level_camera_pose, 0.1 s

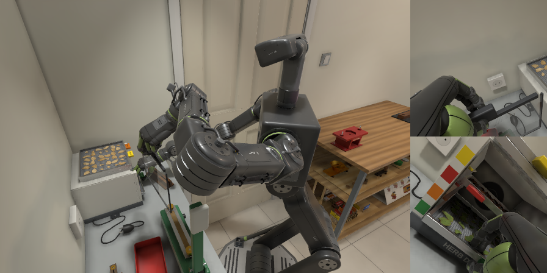R -333 760 873, -45 88 -15, -78 -46 -42, 19, tips 15 29 124, 24 64 125, 6 64 125, -10 41 62, -21 39 57. L -178 406 607, -22 96 19, 85 9 53, 7, tips 15 -37 123, 23 -59 125, 6 -58 125, -10 -43 56, -22 -42 51. Base. Camera 814, -1 51 86, 100 1 0
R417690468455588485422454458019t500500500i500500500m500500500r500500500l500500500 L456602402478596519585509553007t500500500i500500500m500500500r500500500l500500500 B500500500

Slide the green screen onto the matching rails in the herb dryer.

R418687470463591484418460460018m500499500r500500502l500500502 L456601402478596519585509553000t501484494i500507497m499509496r500501500
